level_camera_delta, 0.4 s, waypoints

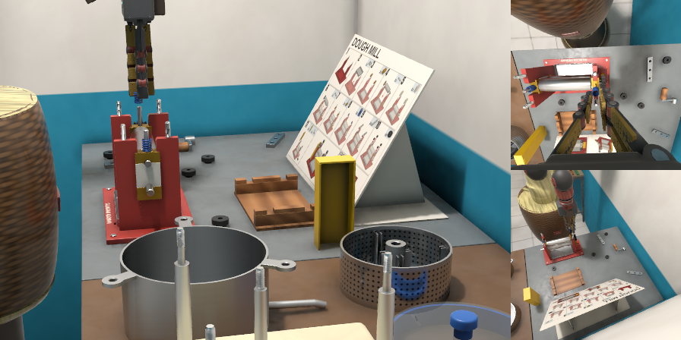R -208 307 1479, 0 100 0, -20 0 98, 14. Camera 523, 0 30 95, 100 1 0

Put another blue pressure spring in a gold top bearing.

R500523499501500500494
